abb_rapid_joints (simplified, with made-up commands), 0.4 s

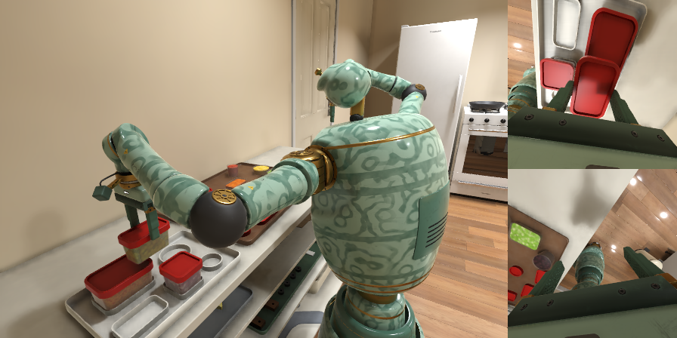R joints 165 66 -120 106 -115 141 -171, 412 -369 274, 1 0 -100, -42 -91 0, 110. L joints 97 113 -66 105 149 -136 -27, 279 596 146, 1 -1 -100, 95 31 0, 65. Torso joints 226. Base. Camera -345 727 484, 76 -57 -33, -61 -79 -5
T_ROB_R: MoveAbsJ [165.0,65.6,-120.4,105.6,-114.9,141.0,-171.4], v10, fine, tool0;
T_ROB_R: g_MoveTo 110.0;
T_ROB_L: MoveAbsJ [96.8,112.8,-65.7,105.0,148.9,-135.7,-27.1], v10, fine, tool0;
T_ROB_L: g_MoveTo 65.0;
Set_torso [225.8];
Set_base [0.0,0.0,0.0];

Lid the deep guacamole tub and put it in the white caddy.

T_ROB_R: MoveAbsJ [165.2,65.5,-120.4,105.5,-115.0,141.2,-171.5], v10, fine, tool0;
T_ROB_L: MoveAbsJ [99.4,124.6,-69.6,101.1,146.2,-134.9,-44.5], v300, fine, tool0;
T_ROB_L: g_MoveTo 54.9;
Set_torso [224.4];
Set_base [-0.1,0.1,0.0];
